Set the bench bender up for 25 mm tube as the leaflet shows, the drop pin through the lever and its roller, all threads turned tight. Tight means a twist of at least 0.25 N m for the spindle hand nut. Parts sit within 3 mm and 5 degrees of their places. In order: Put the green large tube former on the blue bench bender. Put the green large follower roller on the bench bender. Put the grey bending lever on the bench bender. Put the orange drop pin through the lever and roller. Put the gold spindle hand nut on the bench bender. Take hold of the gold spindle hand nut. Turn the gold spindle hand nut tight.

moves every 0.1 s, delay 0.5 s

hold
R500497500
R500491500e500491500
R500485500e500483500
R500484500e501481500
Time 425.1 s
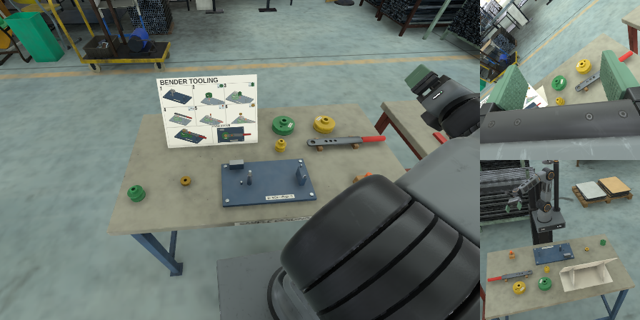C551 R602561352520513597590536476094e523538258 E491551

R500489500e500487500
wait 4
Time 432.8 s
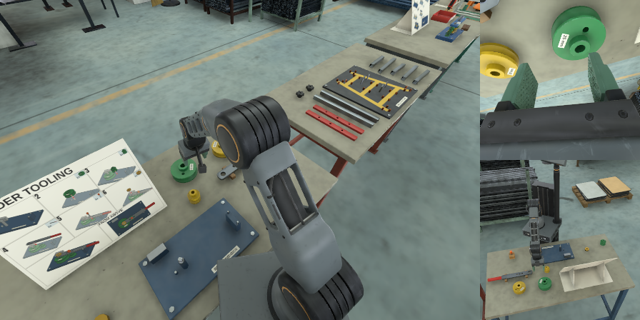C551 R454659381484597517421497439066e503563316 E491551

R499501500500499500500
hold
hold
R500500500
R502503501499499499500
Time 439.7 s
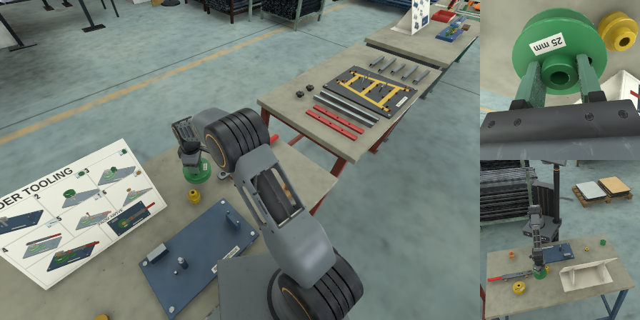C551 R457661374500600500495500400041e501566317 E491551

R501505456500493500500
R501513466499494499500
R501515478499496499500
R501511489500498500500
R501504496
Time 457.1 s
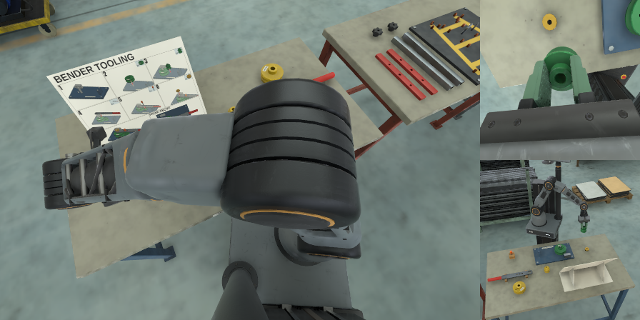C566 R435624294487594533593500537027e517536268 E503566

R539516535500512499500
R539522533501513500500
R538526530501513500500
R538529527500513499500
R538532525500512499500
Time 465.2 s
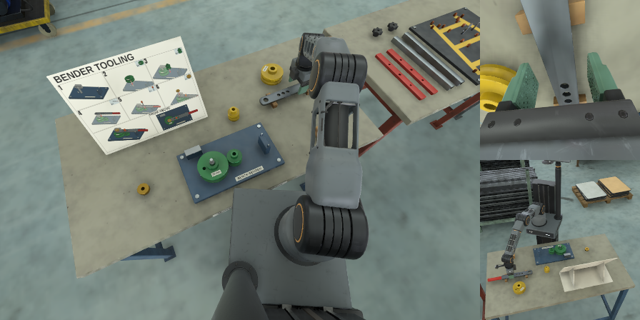C566 R562675415501600502542501409064e553589339 E503566

hold
hold
R500500500500500500460
R500500500500500500460
R500500500500500500460
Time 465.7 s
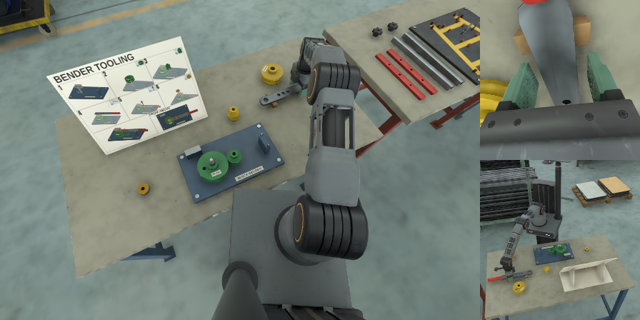C566 R565681416500600500543500410064e555596340 E503566

R500499500500500500460
R500499500500500500460
R500500500500500500460
R500500500500500500490
R500500500500500500490
R500499500500500500490
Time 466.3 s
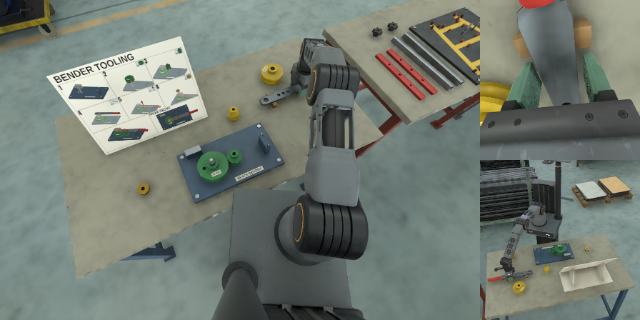C566 R565681416500600500543500410046e555596340 E503566

R500491499
R497481496
R490472486500502500500
R481468473500503499500
R475471464501502499500
R472474460500502500500
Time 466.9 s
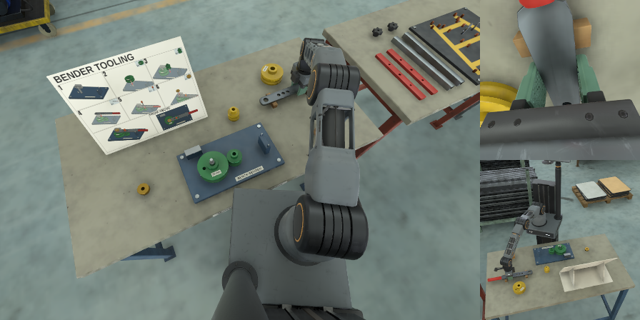C566 R564681416500600500543500410040e555595340 E503566

R471478458500503500500
R471480458500502500500
R471482458500501500500
R471484457500501500500
R470486457
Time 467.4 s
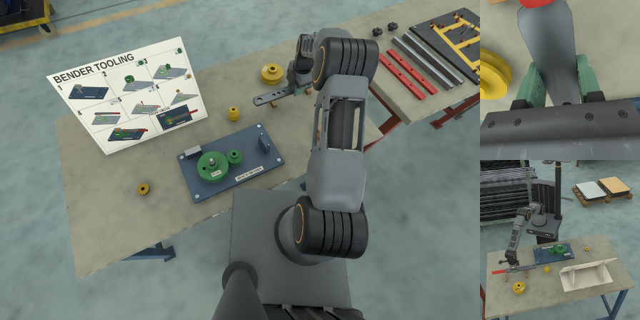C566 R556669403500600500539500408040e551576334 E503566

R469487456
R470490457
R470492455
R470493455499498500500
R471495456499496500500
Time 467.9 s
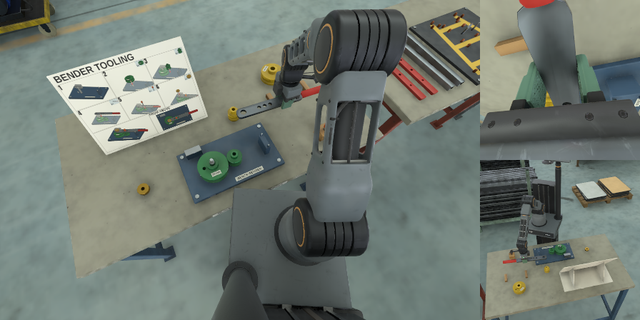C566 R540661380500600501535501406040e543555319 E503566

R473498458500496500500
R476500462500496500500
R481501470500496500500
R487501480
R494500490500499500500
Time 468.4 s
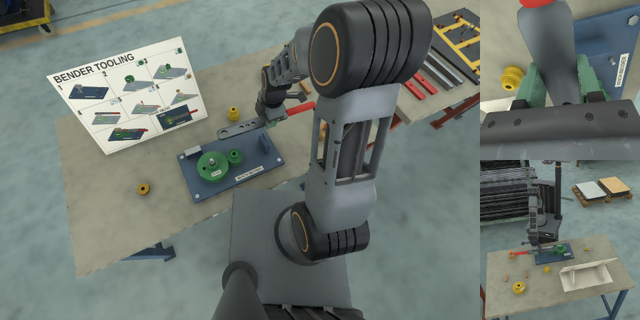C566 R522658354500600500538500407040e535542302 E503566

hold
hold
hold
R500497500500500499500
R500499500501500498500
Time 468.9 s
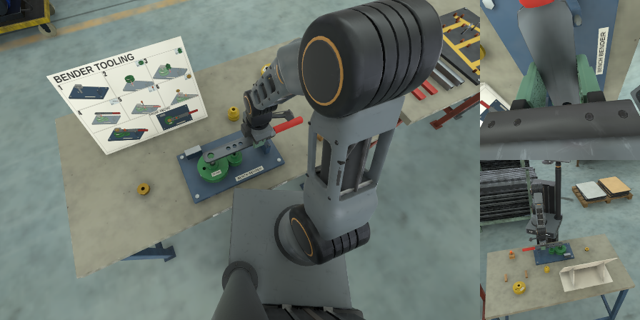C566 R514659339500600500542500409040e531540296 E503566

R500502500502500497500
R500503500
R500503500501500498500
R501503500
R500503500
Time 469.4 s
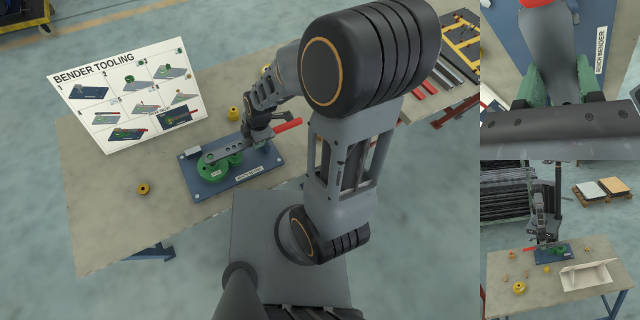C566 R514659340500600500542500409040e531540296 E503566

R500502500
R500502500500500499500
R501503500
R501503500
R501503500
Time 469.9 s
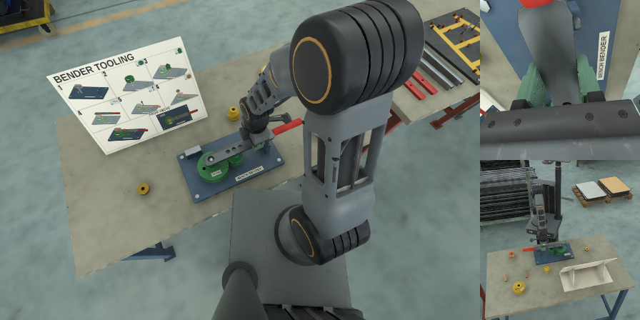C566 R514663340503600502542500409040e530541298 E503566

R500503499
R500503499
R500502500501500499500
R501502500
R500503500
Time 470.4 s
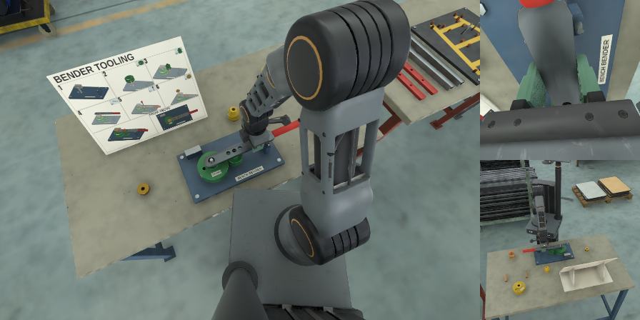C566 R514666340504600502542500409040e528543301 E503566

R500504500
R500502500
hold
hold
R500497500
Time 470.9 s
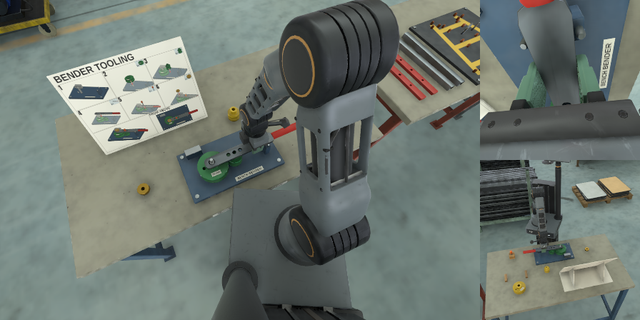C566 R514669340503600502543500409040e527544303 E503566

hold
hold
hold
R500500500500500500516
hold
hold
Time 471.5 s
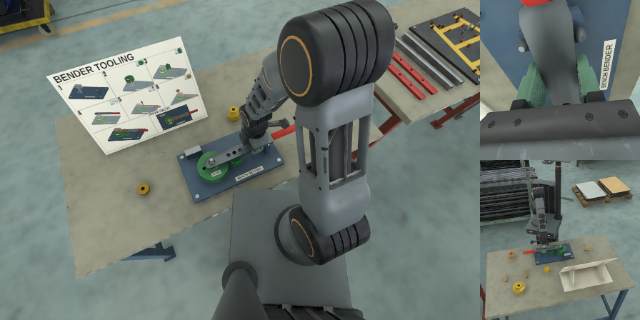C566 R514669340504600502543500410040e527545303 E503566

hold
hold
hold
hold
R500500500
hold
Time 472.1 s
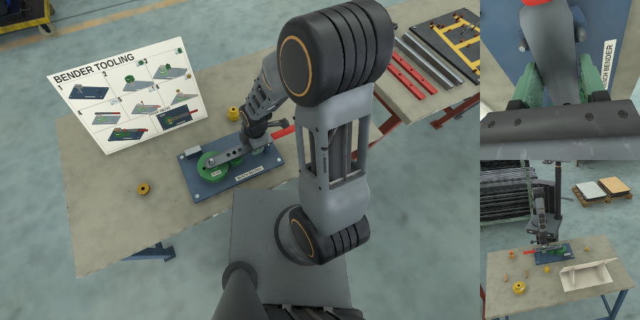C566 R513669340504600502543500410051e527545303 E503566

hold
R500492500
R502483501501500500490
R509478505505500501500
R517476510510501502500
R527477514514501501500
R535480516516501500500
R542483518514502498500
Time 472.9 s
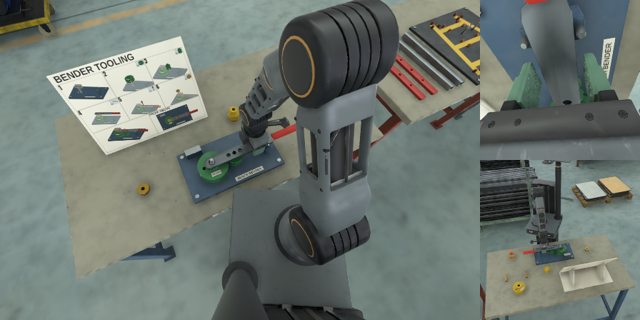C566 R514666340504600503542501409056e528543301 E503566

R547485518511503495500
R551488518506503493500
R551491516502502492500
R552494515499502491500
R553498514497502491500
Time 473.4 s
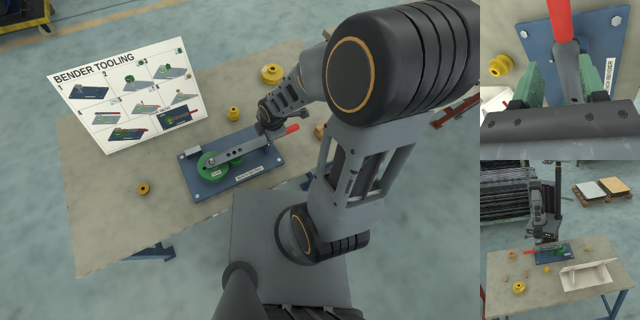C566 R527655346503597524541521411046e536537291 E503566

R554502514495501492500
R552506512492500493500
R547510510490499494500
R542513508490499496500
R532513506492499498500
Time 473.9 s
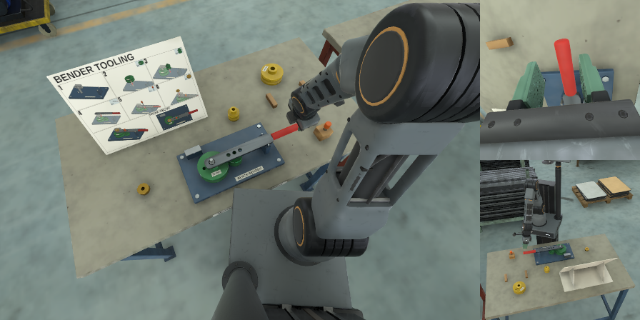C566 R557651356518594529540520411046e546536291 E503566

R521511504495499498500
R510507502497500499500
hold
hold
R500500500
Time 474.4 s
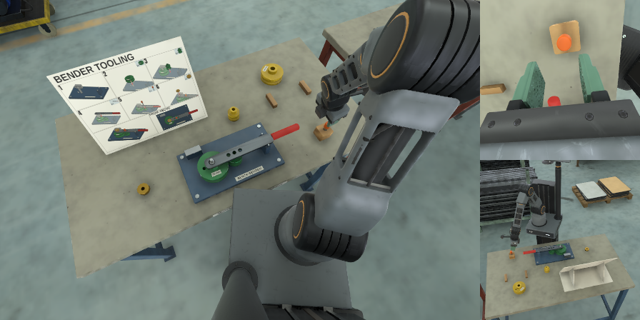C566 R581656361525596514542503409046e554543302 E503566

R501501501
R503507502
R506514503
R505515502
R502513501
R499512500
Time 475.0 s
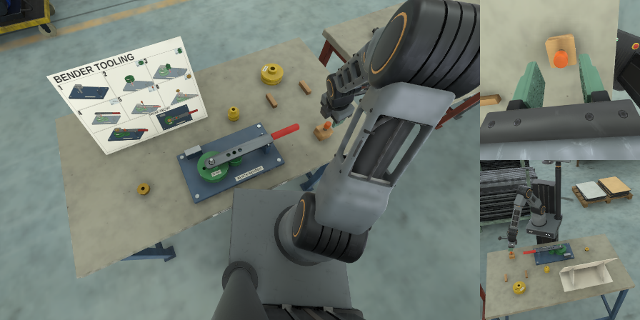C566 R583657361526596512542500409046e556544305 E503566

R499512499
R499512499
R498510499
R499506500
hold
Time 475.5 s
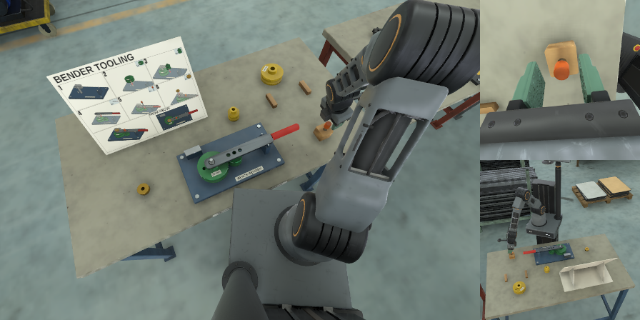C566 R585664362526596512542500409046e558548310 E503566

hold
hold
R499500500500500499460
R500500500500500499460
R500500500500500500460
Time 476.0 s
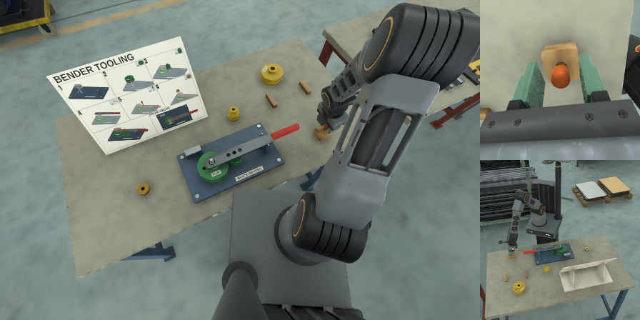C566 R585669362526596512542500409046e559550312 E503566

hold
R500500500500500500461
hold
hold
hold
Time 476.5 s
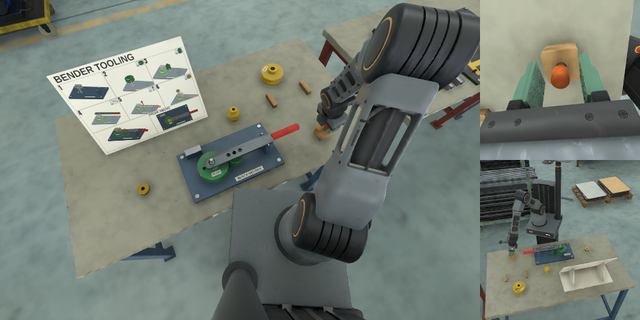C566 R585669362527596512542499409043e559550313 E503566

R500498500
R500490500
R500481500
R500473500
R498469500500499500500
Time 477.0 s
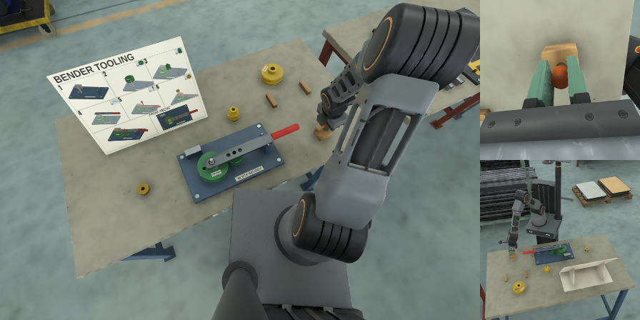C566 R585669362526596512542500409020e559550313 E503566

R490467498500498500500
R480469495500496500500
R468471492500493500500
R460473490500492501500
R456476489499490501500
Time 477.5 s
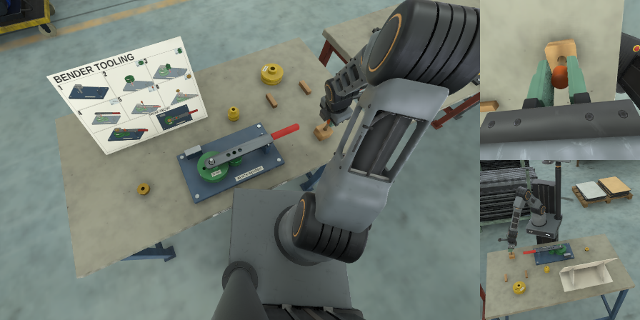C566 R584658362526596512543500410020e556545305 E503566

R454480489499489500500
R452484488500488500500
R451487487500487501500
R450490488500486501500
R449492489499485500500
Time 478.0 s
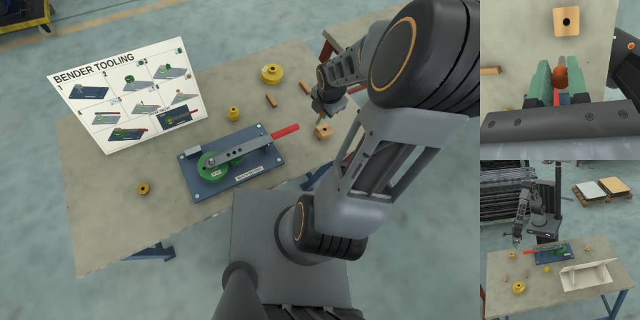C566 R567643357525596516554500416020e547536290 E503566

R449496490499485500500
R449500491500485501500
R449503489500484501500
R450506486500484501500
R452510482500484501500
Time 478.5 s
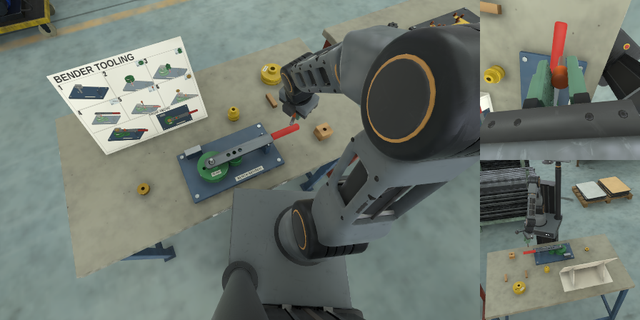C566 R543636351521596521572500430020e542533279 E503566

R454513479499484501500
R459515477499486500500
R467517478500488500500
R476516482500491501500
R484514488499494501500
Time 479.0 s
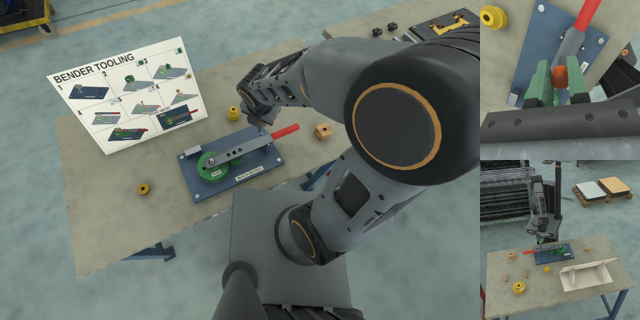C566 R515637345514596526589500454020e538533276 E503566

R492508494
R498503498500499500500
hold
hold
hold
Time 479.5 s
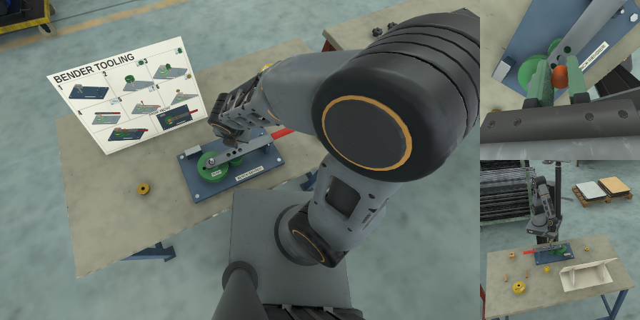C566 R497645333508596528597499475020e530534279 E503566

R500502500
R500504500
R501505501
R501506500
R501506500
R500506500
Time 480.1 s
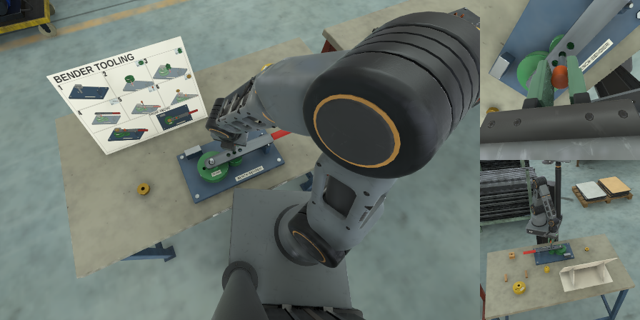C566 R496646333507596528597500476020e530534279 E503566

R500505500
R500505500
R500505500
R500506500
R500506500
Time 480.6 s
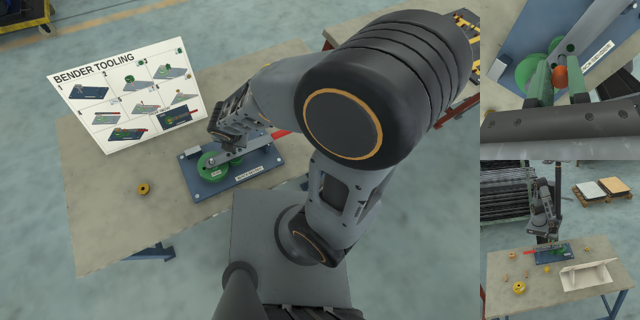C566 R497649333507596528597499476020e528535281 E503566

R500505500
R500505500
R500505500
R500505500
R501506500
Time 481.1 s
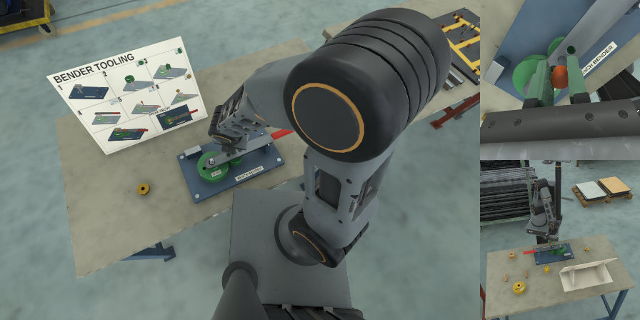C566 R497653333507596528597500476020e526536284 E503566

R501506499
R500505500
R500505500
R500505500
R500506500
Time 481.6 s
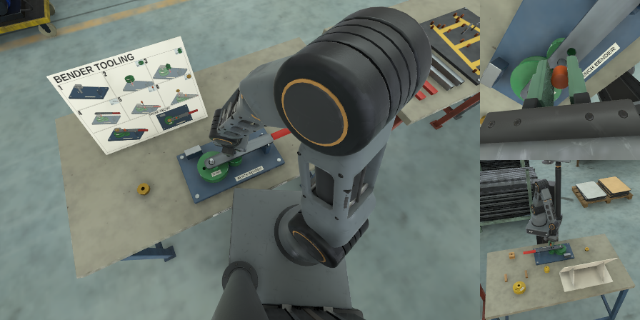C566 R496656333507596528597500476020e524537285 E503566

R500506500
R500505500
R500505500
R500505500
R500505500
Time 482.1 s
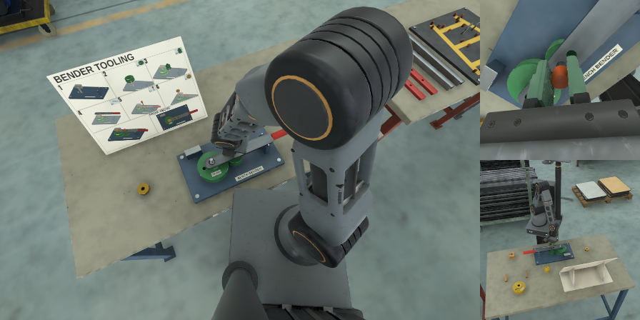C566 R497659333507596528597499476020e522539288 E503566

R501505500
R501506500
R500506500
R500505500
hold
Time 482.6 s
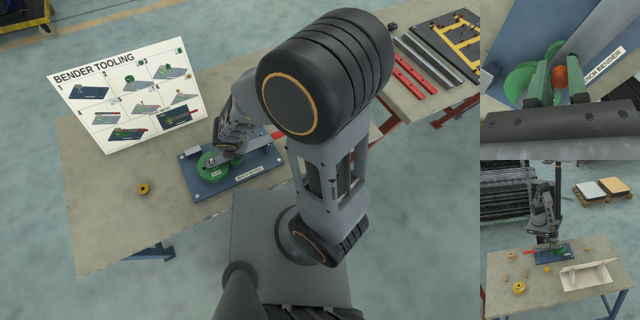C566 R496662333507596528597499476020e520540290 E503566

R500500500
hold
hold
hold
hold
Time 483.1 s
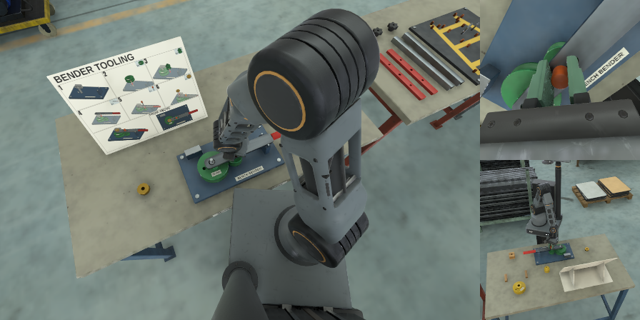C566 R496664333507596528597500476020e518541292 E503566

hold
R501500500500500500518
hold
hold
hold
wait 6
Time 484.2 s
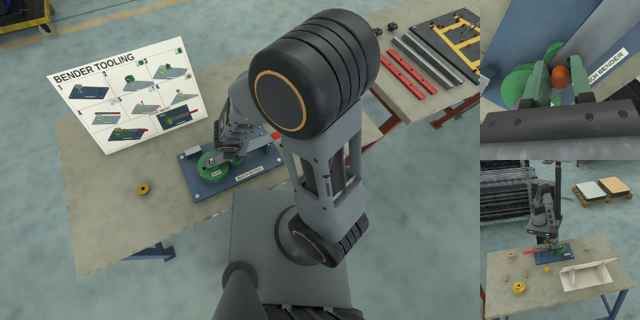C566 R497664333507596528597500476031e519541292 E503566

R499490500
R497480499500499501526
R488475497501495503500
R476475494502491504500
R462479491503488506500
R453485488503486507500
R449491486502485508500
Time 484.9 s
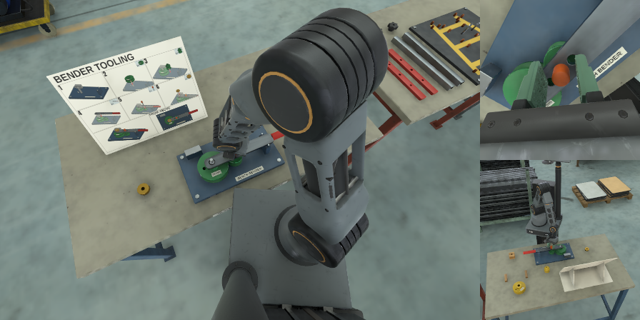C566 R496661333507596528597500476038e520540290 E503566

R447496485501485507500
R448500483499486506500
R448504482498486505500
R449509482497487504500
R449513482497488503500
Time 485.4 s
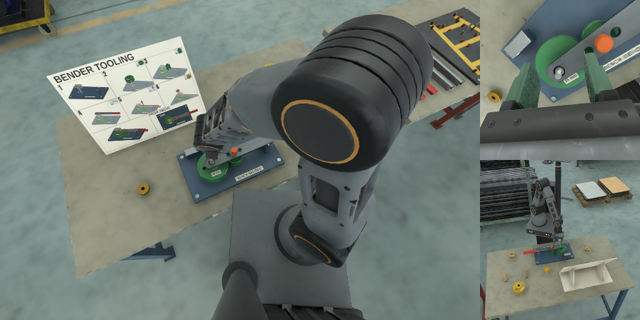C566 R475650328489594532599512499064e522537280 E503566

R451516482496489502500
R453520482496490501500
R455524482495491498500
R458527483493492495500
R462530484493493493500
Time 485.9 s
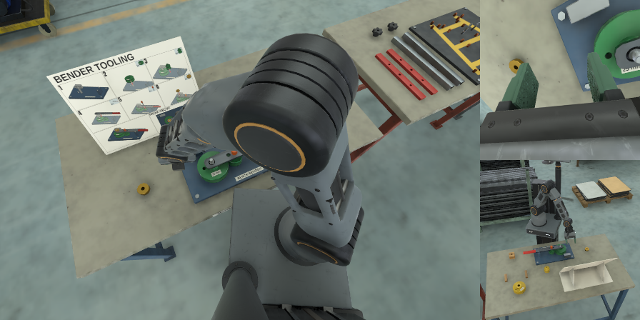C566 R450652319476594525596519521064e512540281 E503566

R468529486494494493500
R477525490495496494500
R485518494496498496500
R494510497498499498500
R499503499
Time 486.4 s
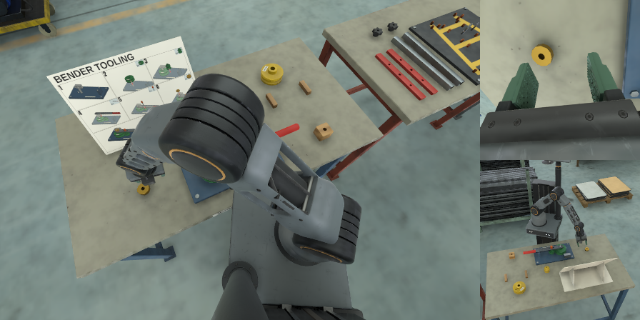C566 R426664310477597512592518535064e494553283 E503566

hold
hold
R500503500499500497500
R499506498498500494500
R498509497498500492500
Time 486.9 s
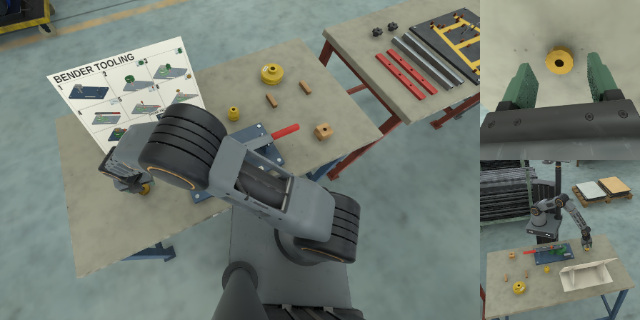C566 R416674305485599505591512540064e482566284 E503566

R498510497498500491500
R499510497498500493500
R500510497499500496500
R500511498499500498500
R500511499
R501510499
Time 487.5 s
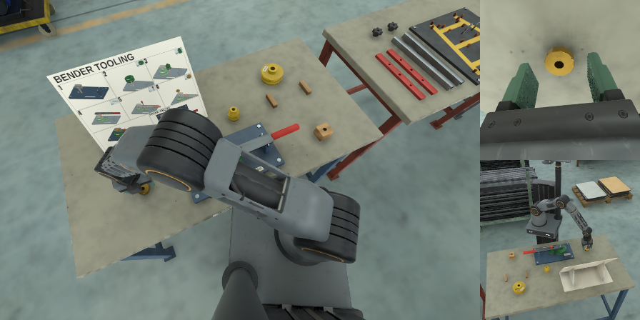C566 R416676305494600502592505539064e479572285 E503566

R501508499
R501505499
R500502500
hold
hold
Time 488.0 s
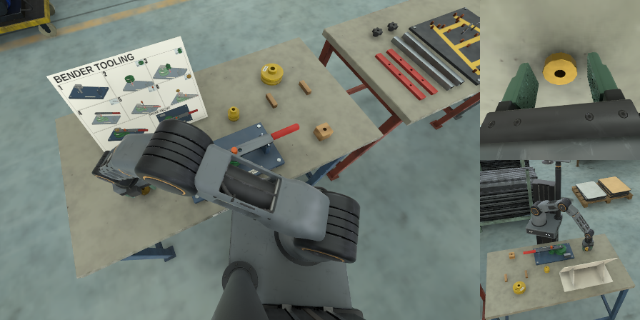C566 R416682304500600500592500539064e476577285 E503566

R500500500500500500460
R500500500500500500460
R500499500500500500460
hold
R500500500500500500460
R500500500500500500460
R500500500500500500490
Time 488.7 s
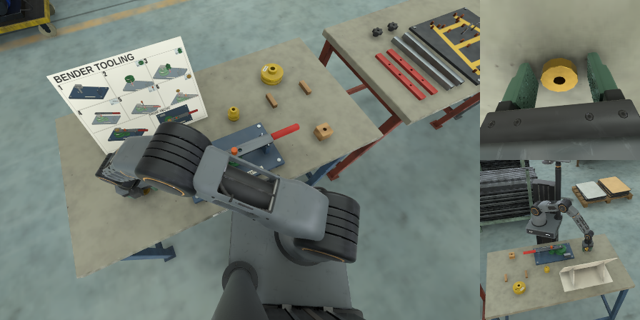C566 R416684303500600500592500539064e476578285 E503566

R500500500500500500490
R500499500500500500490
R501490500
R504480501500499500500
R515471505500498500500
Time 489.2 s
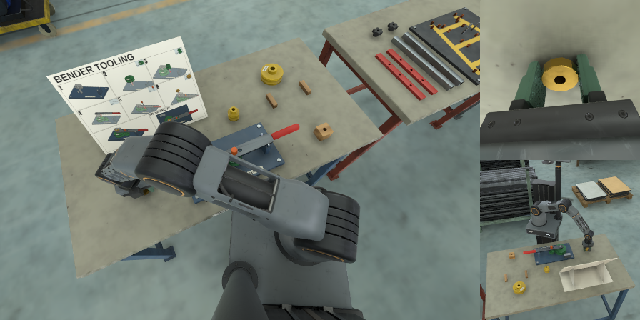C566 R416684303500600500592500539041e476578285 E503566

R526466509500497500500
R534465512500496500500
R540467513500495500500
R543470514500495500500
R545472515500495499500
R547475515500496499500
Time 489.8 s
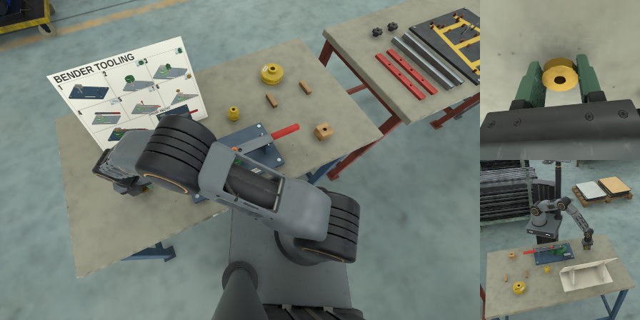C566 R420675305500600500591500541041e482567285 E503566

R548479515500497499500
R550483516500497500500
R551487516
R548492514500499499500
R544496513500499499500
